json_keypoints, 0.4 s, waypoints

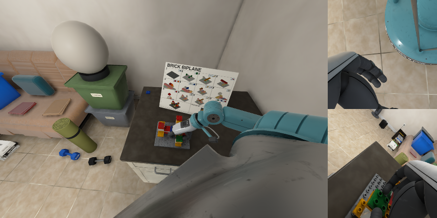R 258 -247 989, 0 0 -100, 62 78 0, 19, tips 18 23 107, 17 69 108, 6 45 63. L -75 280 553, -69 6 -72, -73 -3 69, 52, tips 15 -13 124, 21 -80 125, 4 -80 125. Base. Head -34 49. Camera 96 -44 1493, 54 -37 -75, -57 -82 0
{"right": {"points": [257.7, -246.7, 1109.3, 246.0, -262.2, 989.3, 270.3, -231.7, 989.3], "thumb": [17.8, 22.8, 107.1], "index": [17.2, 68.6, 108.2], "middle": [6.2, 44.9, 62.7]}, "left": {"points": [7.1, 272.5, 639.4, -101.4, 279.0, 577.2, -49.1, 281.3, 527.9], "thumb": [15.4, -13.4, 124.0], "index": [21.1, -80.0, 125.1], "middle": [4.2, -80.5, 124.8]}, "base": [0.0, 0.0, 0.000], "head": [-0.602, 0.849]}

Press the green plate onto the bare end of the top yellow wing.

{"right": {"points": [278.5, -218.0, 1113.3, 253.9, -249.7, 997.8, 283.2, -212.9, 991.2], "thumb": [16.9, 17.6, 106.1], "index": [16.1, 76.7, 107.3], "middle": [6.2, 43.9, 68.7]}, "left": {"thumb": [14.8, -13.2, 123.7], "index": [21.1, -80.2, 125.1], "middle": [4.3, -80.6, 124.8]}, "base": [-0.1, -0.2, 0.000]}
